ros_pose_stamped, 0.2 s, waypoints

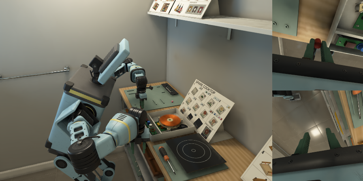R 352 -309 151, -1 1 -100, 100 5 -1, 44. L 365 242 101, 0 0 -100, 31 -95 -1, 18. Base. Camera 395 -1115 855, -5 91 -42, 100 3 -4
right_pose: {position: {x: 0.3521, y: -0.3093, z: 0.1510}, orientation: {x: -0.690, y: -0.723, z: -0.002, w: 0.007}}
right_gripper: {position: 0.0441}
left_pose: {position: {x: 0.3647, y: 0.2423, z: 0.1006}, orientation: {x: -0.988, y: -0.156, z: 0.001, w: 0.003}}
left_gripper: {position: 0.0184}
base: {forward: 0.0000, left: 0.0000, turn_left: 0.000}

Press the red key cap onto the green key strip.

right_pose: {position: {x: 0.3520, y: -0.3094, z: 0.1511}, orientation: {x: -0.690, y: -0.723, z: -0.002, w: 0.007}}
left_pose: {position: {x: 0.3811, y: 0.1913, z: 0.1007}, orientation: {x: -0.988, y: -0.155, z: -0.001, w: 0.000}}
left_gripper: {position: 0.0004}
base: {forward: 0.0000, left: 0.0001, turn_left: 0.000}
